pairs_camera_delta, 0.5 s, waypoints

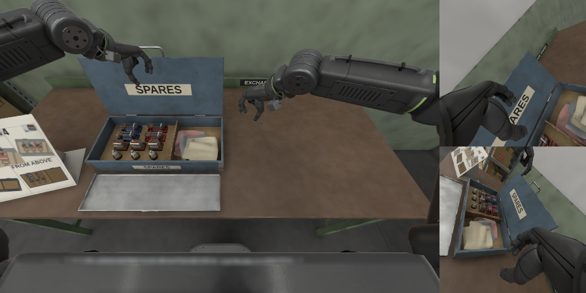R 96 -103 527, 0 57 82, -73 -56 39, 31, tips 13 17 104, 20 61 106, 5 61 105, -8 34 55, -18 33 50. L -234 -214 503, 4 47 88, -40 82 -42, 45, tips 12 -10 105, 20 -68 105, 5 -69 105, -8 -33 55, -18 -33 50. Base. Head 0 55. Camera 658, 0 -57 -82

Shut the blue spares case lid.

R: position x=+55 y=+35 z=-10 rotation rx=-0.1 ry=+2.2 rz=+3.3 thumb thumb_x=+0 thumb_y=+0 thumb_z=+0 index index_x=+0 index_y=+0 index_z=+0 middle middle_x=+0 middle_y=+0 middle_z=+0 ring ring_x=+0 ring_y=+0 ring_z=+0 little little_x=+1 little_y=+0 little_z=-1 | L: position x=-26 y=-103 z=-4 rotation rx=+11.1 ry=-7.6 rz=-16.6 grip=+1 thumb thumb_x=+0 thumb_y=+0 thumb_z=+0 index index_x=+0 index_y=+0 index_z=+0 middle middle_x=+0 middle_y=+0 middle_z=+0 ring ring_x=+0 ring_y=+0 ring_z=+0 little little_x=+0 little_y=+0 little_z=+0 | base forward=+0 left=+0 turn_left=+0.0
